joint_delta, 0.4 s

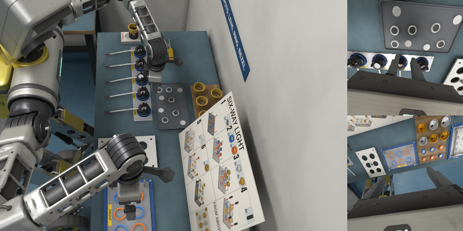R joints 14 110 9 115 -62 102 -153, 301 -390 311, 0 0 -100, 0 -100 0, 110. L joints 92 36 -104 107 88 -78 61, 410 124 77, 0 0 -100, -17 -99 0, 29. Torso joints 341. Base. Camera 318 -680 1081, 12 55 -83, 99 -11 7

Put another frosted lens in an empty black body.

R500501501499501500499500 L472329518299516499406500 T499
